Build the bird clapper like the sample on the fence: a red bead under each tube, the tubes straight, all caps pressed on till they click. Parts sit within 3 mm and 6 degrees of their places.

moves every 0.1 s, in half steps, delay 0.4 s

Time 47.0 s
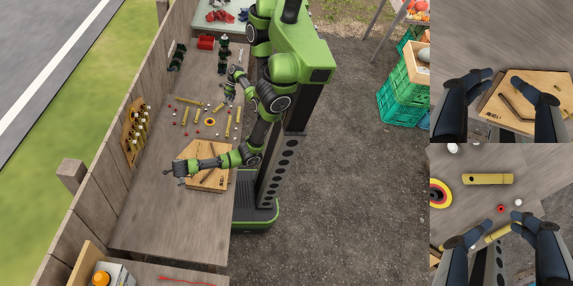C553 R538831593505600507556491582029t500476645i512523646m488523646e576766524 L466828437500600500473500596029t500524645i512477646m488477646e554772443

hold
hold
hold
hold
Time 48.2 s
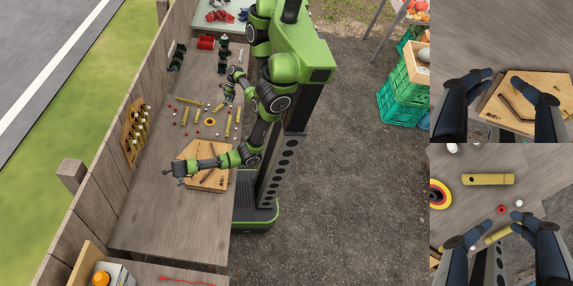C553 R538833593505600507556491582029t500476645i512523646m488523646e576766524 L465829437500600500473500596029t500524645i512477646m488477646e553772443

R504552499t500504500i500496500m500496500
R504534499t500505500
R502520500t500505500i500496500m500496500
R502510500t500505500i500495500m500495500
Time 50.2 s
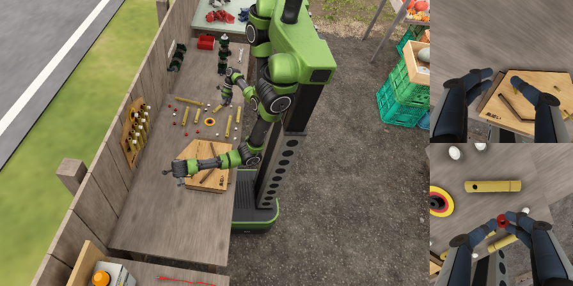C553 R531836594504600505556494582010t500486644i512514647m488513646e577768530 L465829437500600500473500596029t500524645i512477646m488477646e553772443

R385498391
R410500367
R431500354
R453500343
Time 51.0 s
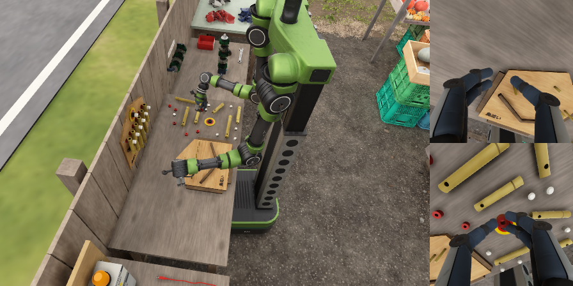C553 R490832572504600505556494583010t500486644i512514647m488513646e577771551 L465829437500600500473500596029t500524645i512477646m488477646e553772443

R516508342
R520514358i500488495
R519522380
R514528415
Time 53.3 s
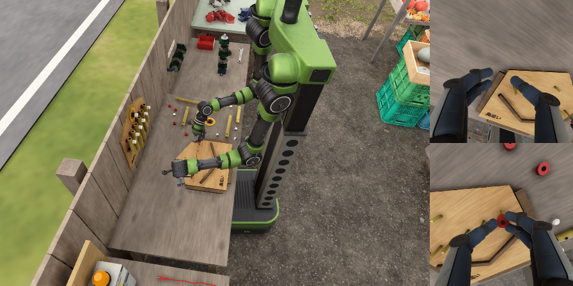C553 R489840516503600504556495583010t500486644i512514647m488513646e576771562 L465829437500600500473500596029t500524645i512477646m488477646e553772443

R502534500t500508497i500491496m500494498
R502526502t500503499i500497499m500498499
Rt500499500i500501500m500501500
Rt500498500i500502500m500502500
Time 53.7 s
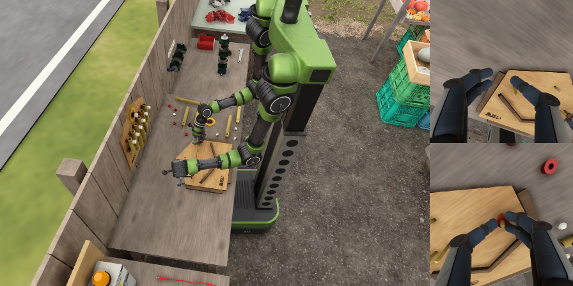C553 R489845515503600503556496583010t500486644i512514647m488513646e576772561 L465829437500600500473500596029t500524645i512477646m488477646e553772443

R502496500t500497500i500503500m500503500
R502478500t500496500i500504500m500504500
R500456502t500493500i500507500m500508500
R490422512
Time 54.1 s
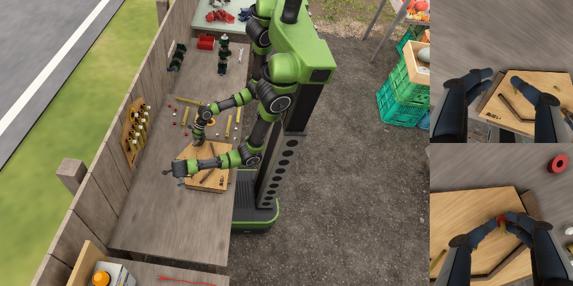C553 R489849516503600504556496583013t500484645i512515647m488514646e575772561 L465829437500600500473500596029t500524645i512477646m488477646e553772443

R476402528500502500500
R446412558500506500500i500501500
R420442588502508500500t500499501
R399472611502510500500
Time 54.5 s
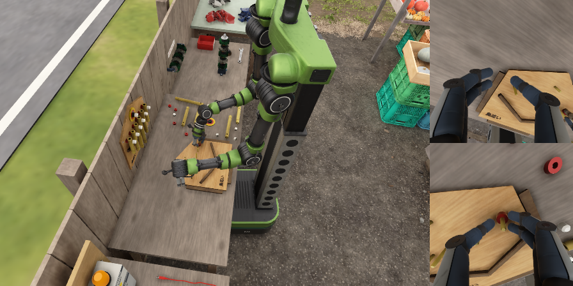C553 R489846516503600503556496583024t500479645i512521647m488519646e575772561 L465829437500600500473500596029t500524645i512477646m488477646e553772443

R390490621502512500500
R389496625502514500500
R389500625502514500500
R391508625502512502500
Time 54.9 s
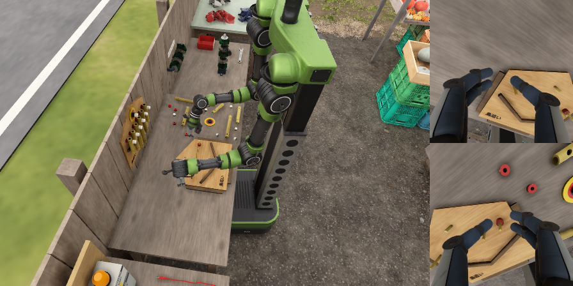C553 R480833525503600503559496581030t500476645i512523647m488523646e574772559 L465829437500600500473500596029t500524645i512477646m488477646e553772443

R394520618502512502500
R411538602502510502500
R430554579500508500500
R457558551
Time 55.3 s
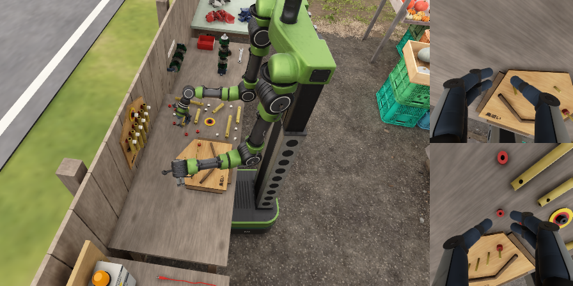C553 R461833545504600503564495576030t500476646i512523647m488523646e560772556 L465829437500600500473500596029t500524645i512477646m488477646e553772443

R478552527500504502500
R493534509502502502500
hold
R502504500
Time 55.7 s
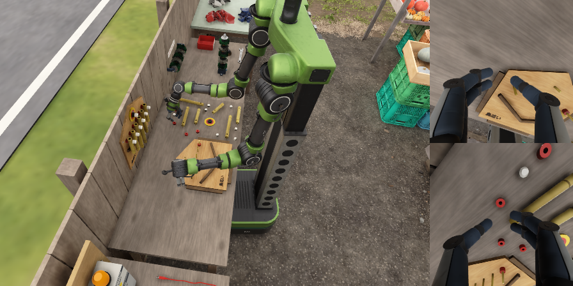C553 R447839561504600503568495573030t500476646i512523647m488523646e543770559 L465829437500600500473500596029t500524645i512477646m488477646e553772443

hold
hold
hold
hold
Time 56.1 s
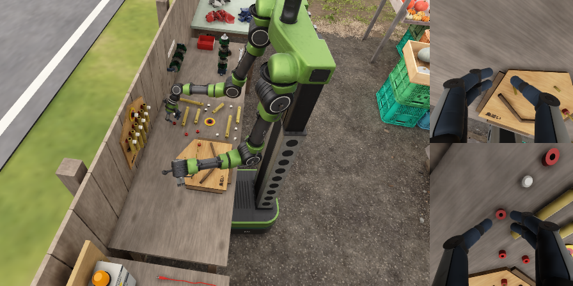C553 R445845563504600504569495572030t500476646i512523647m488523646e539769560 L465829437500600500473500596029t500524645i512477646m488477646e554772443

hold
R504496499
hold
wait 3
R500516498
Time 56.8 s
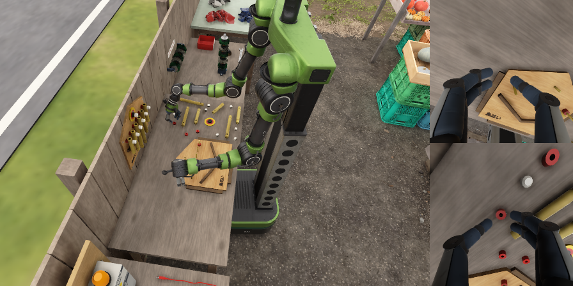C553 R445845563503600504569495572030t500476646i512523647m488523646e539769560 L465829437500600500473500596029t500524645i512477646m488477646e554772443

R498532498498500500500
R498542498
R498542498t500505500i500495500m500497501
R500532498t500506500m500496501
R502522500t500506500i500495500m500495500
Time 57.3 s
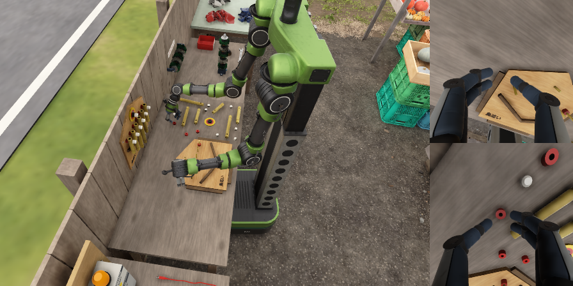C553 R445845563503600504569495572030t500476646i512523647m488523646e539769560 L465829437500600500473500596029t500524645i512477646m488477646e554772443

Rt500506500i500494500m500494500
Rt500506500i500495500m500494500
Rt500506500i500494500m500494500
Rt500503500i500494500m500494500
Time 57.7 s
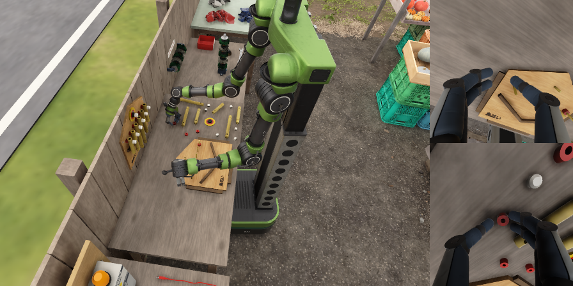C553 R445852562504600503569495572024t500479646i512520647m488521647e536768561 L465829437500600500473500596029t500524645i512477646m488477646e554772443

Rt500504498i500497498m500497498
R504500501t500509496i500494497m500494497
R504482501t500514494i500491496m500491496
R506454497i500491496
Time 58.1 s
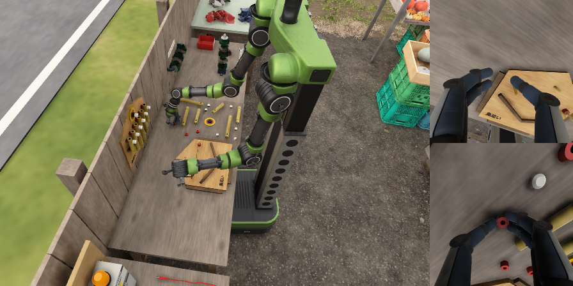C553 R444853562503600503569496572013t500484646i512515647m488515647e536768561 L465829437500600500473500596029t500524645i512477646m488477646e554772443

R512412486i500490496m500490496
R525386466
R551394432
R574422398
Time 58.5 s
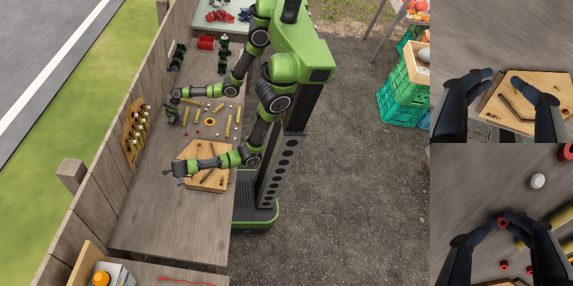C553 R445852562503600503569495572010t500486645i512514647m488514647e536768561 L465829437500600500473500596029t500524645i512477646m488477646e553772443

R595456371
R603478360
R607492355
R607498355
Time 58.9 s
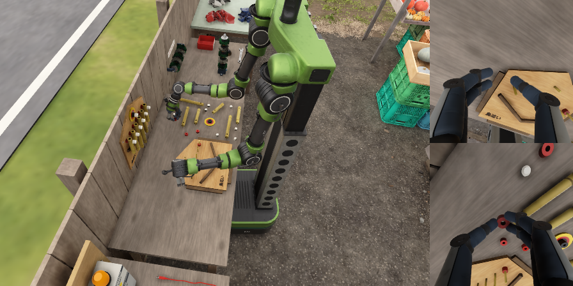C553 R449836556503600503569496572010t500486645i512513646m488514646e544770559 L465829437500600500473500596029t500524645i512477646m488477646e554772443

R607500355
R603500358
R595508371
R581518389
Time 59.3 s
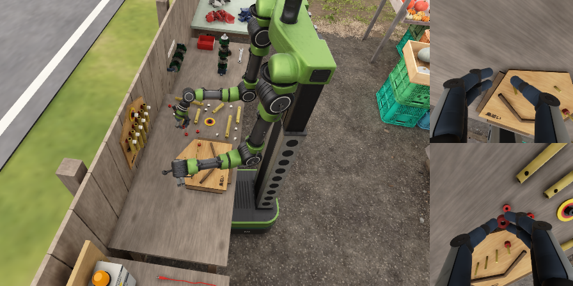C553 R465832534503600504569495572010t500486645i512513646m488514646e559772556 L465829437500600500473500596029t500524645i512477646m488477646e553772443

R560530423
R538536452
R519528479
R509516493498500500500
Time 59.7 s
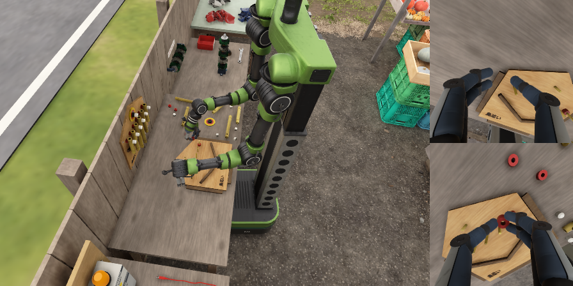C553 R481833511503600504569495572010t500486645i512513646m488514646e569772559 L465829437500600500473500596029t500524645i512477646m488477646e553772443

hold
R502500500
hold
hold
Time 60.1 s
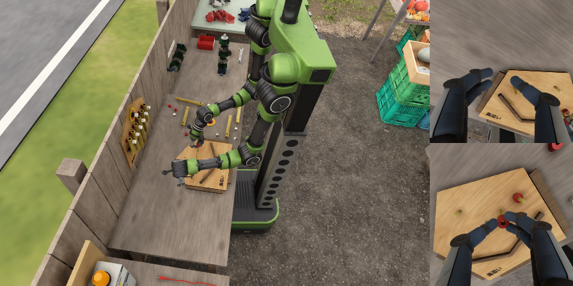C553 R487838503503600504569495572010t500486645i512513646m488514646e570772560 L465829437500600500473500596029t500524645i512477646m488477646e553772443

R500498500
R498498500
R498502502
R500506502
R500510502
R502514500
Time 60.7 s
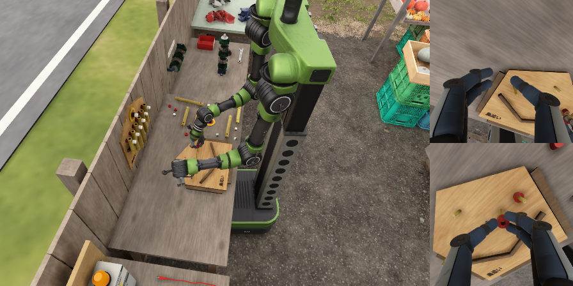C553 R487838503503600503569496572010t500486645i512513646m488514646e570772560 L465829437500600500473500596029t500524645i512477646m488477646e553772443

R502520500
R502528500
R502532500
R502536502
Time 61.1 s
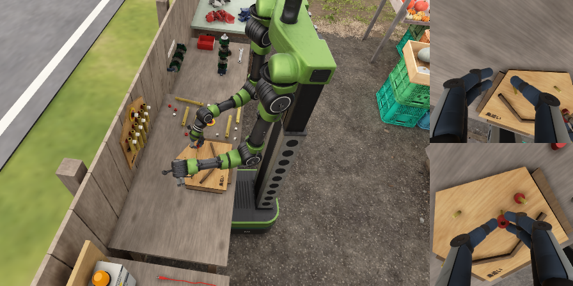C553 R487839503503600503569496572010t500486645i512513646m488514646e570772560 L465829437500600500473500596029t500524645i512477646m488477646e553772443

R502536502
R502534502t500509496i500492497m500492497
R502526502t500503499i500497499m500497499
R502516500t500499500i500501500m500501500
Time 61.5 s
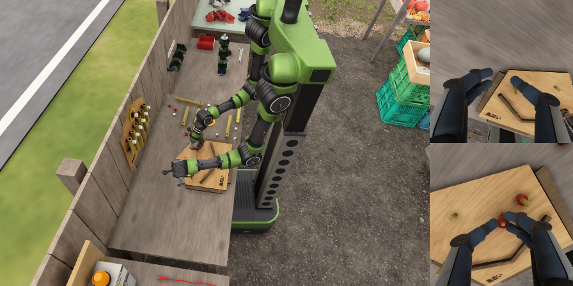C553 R487844503503600503569496572010t500486645i512513646m488514646e569772560 L465829437500600500473500596029t500524645i512477646m488477646e553772443

R502506500t500498500i500502500m500502500
R500496500t500497500i500503500m500503500 L503498504
R502480502t500496500i500504500m500504500 L503500520
R501458504t500492500i500508500m500508500 L502500544
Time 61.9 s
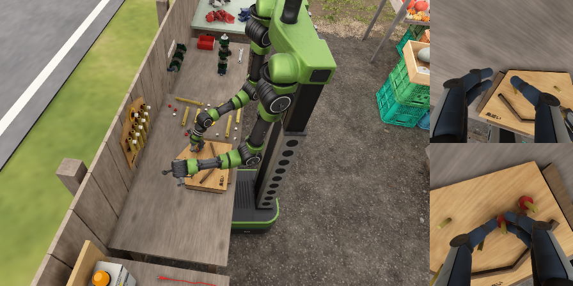C553 R487849503503600503569496572011t500485645i512514646m488515647e568772559 L465829437500600500473500596029t500524645i512477646m488477646e553772443

R496424513m500506500 L503502580
R488402530i500504500 L504502615
R471412567m500501500 L506504643498500500500
R454440606500498500500 L507504659
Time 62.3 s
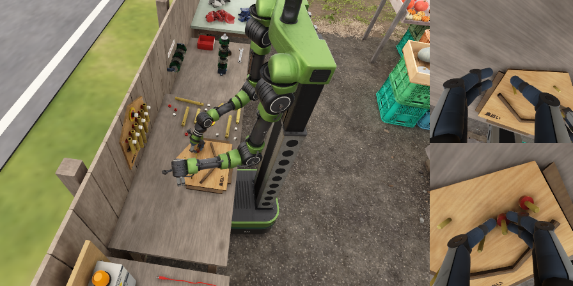C553 R487848503503600503569496572019t500482645i512518647m488518647e568772559 L465829439500600500473500596029t500524645i512477646m488477646e554772443

R442470634 L505504665498500500500
R436486645500496500500 L506504667
R434494647 L506504667500500500500
R432498647502496500500 L506504667500500500500
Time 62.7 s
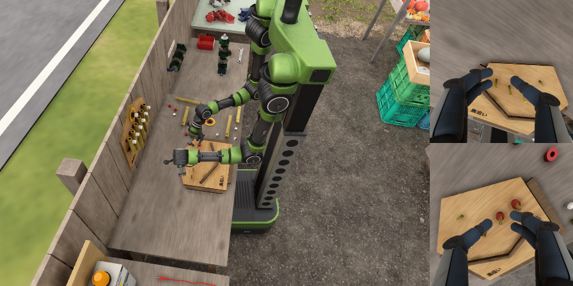C553 R484834509503600503569496572030t500476645i512523647m488523647e571772560 L466829456501600499473501596029t500524645i512477646m488477646e556772445

R434500649502496500500 L506504667498500500500
R434498649502494500500 L506504667
R434498649 L506504669
R432498649502496502500 L506506667500500500500
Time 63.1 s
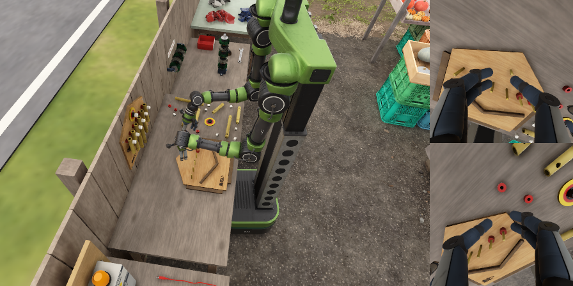C553 R473832532503600502568496573030t500476645i512523647m488523647e570772557 L466830483501600498473503596029t500524645i512477646m488477646e555772448

R434500649502496502500 L505516665
R434502649 L506526655500500500500
R436510647502496500500 L507544630500500500500
R437520638500496500500 L506558600
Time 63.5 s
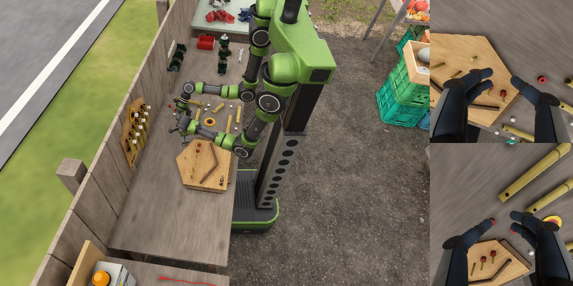C553 R464832553504600503566496575030t500476645i512523647m488523647e560772557 L467831507501600496473504596029t500524645i512477646m488477646e548771454

R450538616 L505560562
R462552588 L503552532
R477556554502498502500 L501532510
R490548526
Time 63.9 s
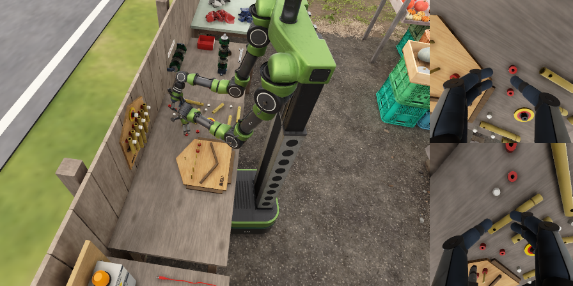C553 R451833580503600503564496576030t500476645i512523647m488523647e545770562 L467836534502600495473505596029t500524645i512477646m488477646e539767465

R497530508 L504504497
hold
hold
hold
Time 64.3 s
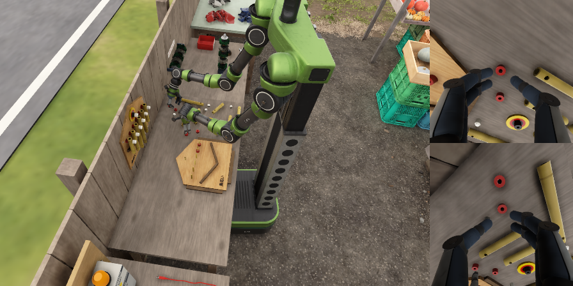C553 R445842594503600503563496577030t500476645i512523647m488523647e532766571 L467844540502600495473505596029t500524645i512477646m488477646e535764471

hold
hold
R502498498
L501498496
hold
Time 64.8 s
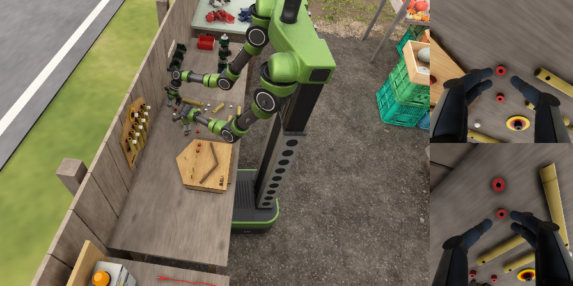C553 R444845595503600503563496577030t500476645i512523647m488523647e530765572 L468845540501600495473505596029t500524645i512477646m488477646e535764471

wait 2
L500514498
L500530498
L500542498
L500542498498500500500t500496500i500504500m500504500
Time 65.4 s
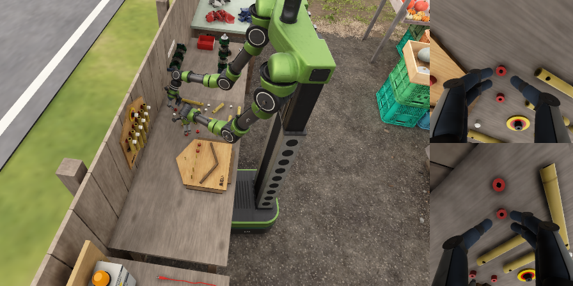C553 R444845595503600503563496577030t500476645i512523647m488523647e530765572 L467845540501600496473505596029t500524645i512477646m488477646e535764471

L502532498t500495500i500505500m500505500
L502520498
L502510498t500495500i500505500m500505500
Lt500495500i500505500m500505500
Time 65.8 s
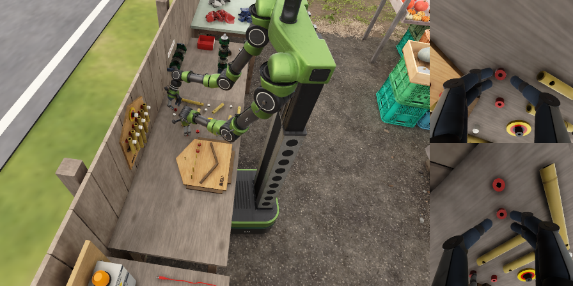C553 R444845595503600503563496577030t500476645i512523647m488523647e530765572 L467849540501600495473505596029t500524645i512477646m488477646e533763472

Li500505500m500505500
Lt500495500i500505500m500505500
Lt500501500i500505500m500501500
L503498495t500497499i500502499m500502499
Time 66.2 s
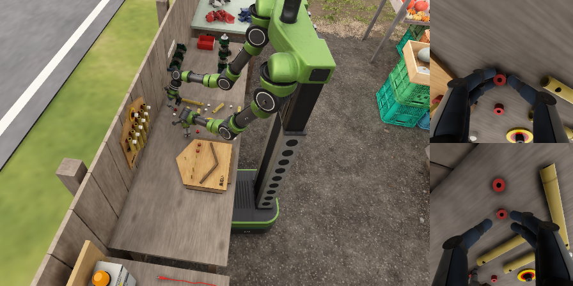C553 R444845595503600503563496577030t500476645i512523647m488523647e530765572 L467853540501600495473505596018t500518645i512483647m488483647e531762474

L503480495t500492497i500505498m500506498
L503454493t500487495i500508496m500509496
L506414483m500509496
L508386460t500488495i500509496m500511496
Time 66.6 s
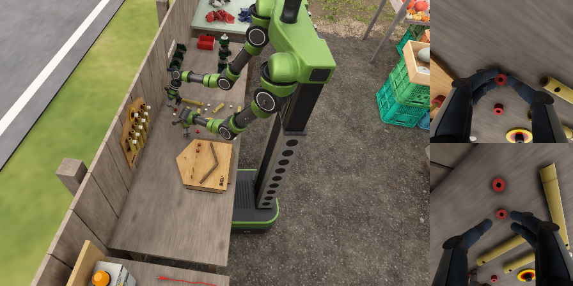C553 R444845595503600503563496577030t500476645i512523647m488523647e530765572 L467853540501600495473505596013t500517646i512487647m488486647e531762474

L514394417
L520420374
L526456341500500500500
L528478326
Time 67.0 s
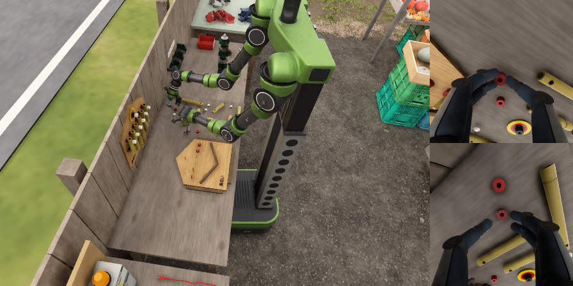C553 R444845595503600503563496577030t500476645i512523647m488523647e530765572 L467845539501600495473505596010t500515645i512488646m488487646e534763472

L529492322
L531498322
L531500322
L531500322
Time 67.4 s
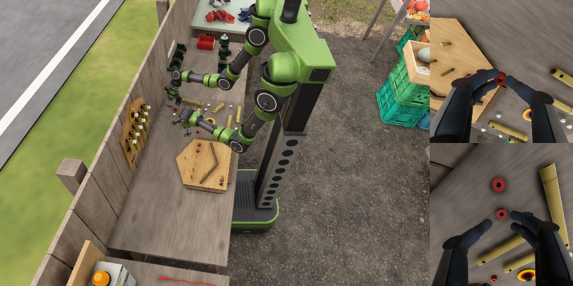C553 R444845595503600503563496577030t500476645i512523647m488523647e530765572 L470833520501600495473505596010t500514645i512488646m488487646e545769460

L529500322
L529502324
L526510341500500500500
L523520363
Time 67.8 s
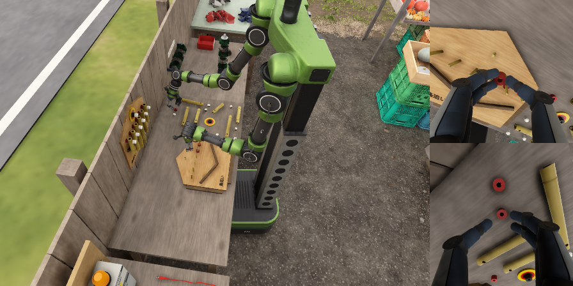C553 R444845595503600503563496577030t500476645i512523647m488523647e530765572 L474832492501600496473504596010t500514645i512488646m488487646e558772448

L516530403
L512536440
L506528471
L504516487
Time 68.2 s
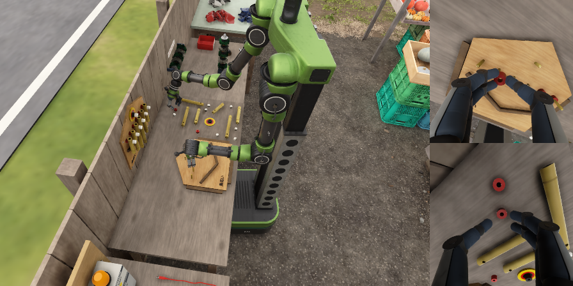C553 R444845595503600503563496577030t500476645i512523647m488523647e530765572 L478833465501600496473504596010t500514645i512488646m488487646e569772445

hold
hold
hold
hold
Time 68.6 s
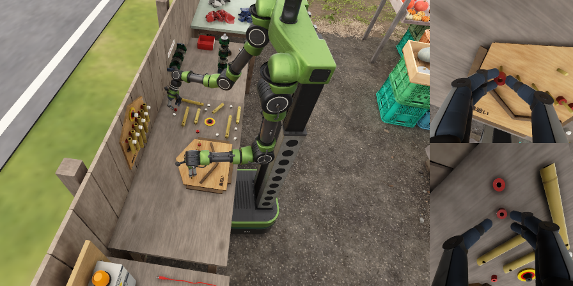C553 R444845595503600503563496577030t500476645i512523647m488523647e530765572 L480838455501600496473504596010t500514645i512488646m488487646e570772446

R502516500 L500500500
R500532500
R500542500502500498500 L500504500
R502542498t500504500i500496500m500495500 L500508500
R502530498t500505500i500495500 L500510500
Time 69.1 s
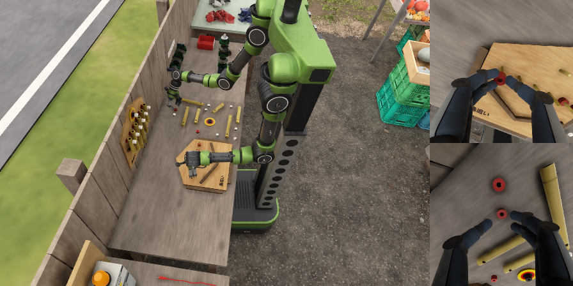C553 R444845595503600503563496577030t500476645i512523647m488523647e530765572 L480838455501600496473504596010t500514645i512488646m488487646e570772446

R502520500i500495500m500495500 L502514500
R502510500t500505500i500495500m500495500 L502520500
Rt500505500i500495500m500495500 L502528500
Ri500495500m500495500 L502534500
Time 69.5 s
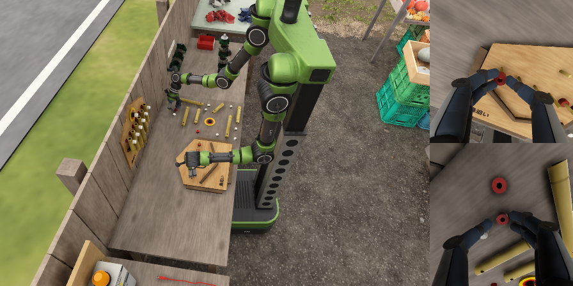C553 R444851595504600504563495577027t500477645i512521647m488521647e527764573 L480839455501600496473504596010t500514645i512488646m488487646e570772446

Rt500505500i500495500m500494500 L502536500
R504502499500500500500t500499500i500495500m500497500 L502536500
R504498501t500503499i500498499m500497499 L502534500t500492497i500507498m500508497
R504482501t500508497i500495497m500494497 L502526500t500497499i500502499m500503499
